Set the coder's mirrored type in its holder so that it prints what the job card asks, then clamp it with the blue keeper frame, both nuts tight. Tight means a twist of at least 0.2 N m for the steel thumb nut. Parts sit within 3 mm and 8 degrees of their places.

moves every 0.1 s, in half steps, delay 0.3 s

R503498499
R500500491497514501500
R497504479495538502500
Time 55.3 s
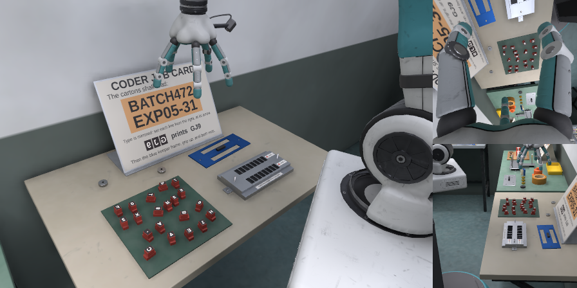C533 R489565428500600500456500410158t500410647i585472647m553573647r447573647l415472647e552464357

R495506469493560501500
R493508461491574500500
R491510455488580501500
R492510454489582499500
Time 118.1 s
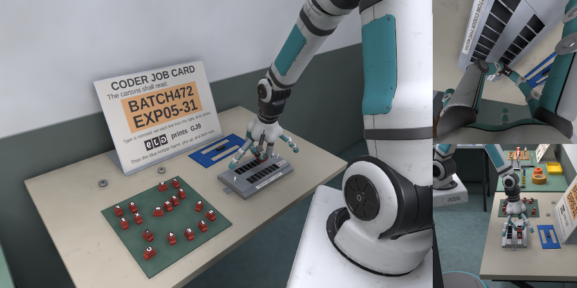C533 R543633450500597523465479591084t500482647i612464629m509512648r431595629l388464629e560491375

R441476466492500503500
R416492454491500505500
R401502447489498504500
R395506442487498505500
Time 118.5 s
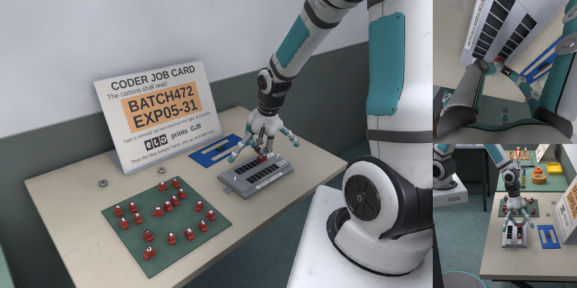C533 R537626446499598520466481592084t500482647i612464629m509512648r431595629l388464629e559489369

R393506441487498505500
R395506442488500505500
R395506442488500507500
R393506441488498507500
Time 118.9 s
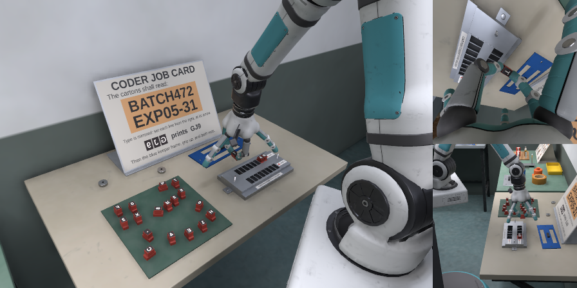C533 R517626436497599513465487593084t500482647i612464629m509512648r431595629l388464629e552489368

R393506441486498506500
R395508442486500506500
R397508442488500505500
R400508444488498505500
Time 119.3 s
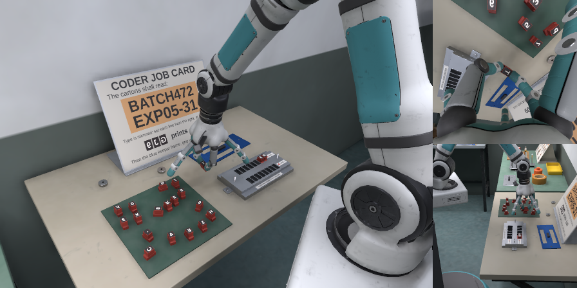C533 R494628423494600504465494593084t500482647i612464629m509512648r431595629l388464629e542492367

R410512451488498505500
R441522466493500505500
R469526482496500504500
R487516494
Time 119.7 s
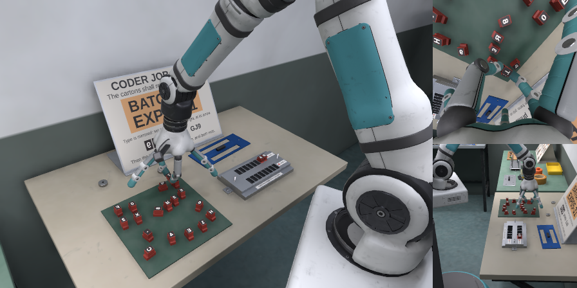C533 R472630410491600495465501593084t500482647i612464629m509512648r431595629l388464629e532497367

hold
hold
hold
hold
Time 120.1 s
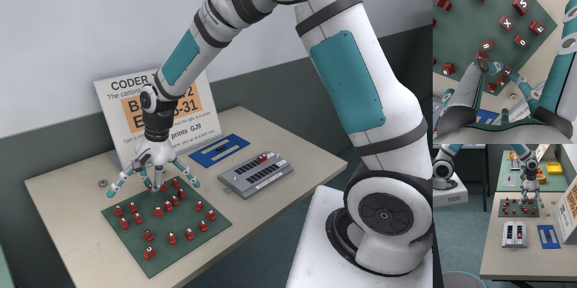C533 R465634407490599492464503593084t500482647i612464629m509512648r431595629l388464629e528499368

hold
R504500502
hold
hold
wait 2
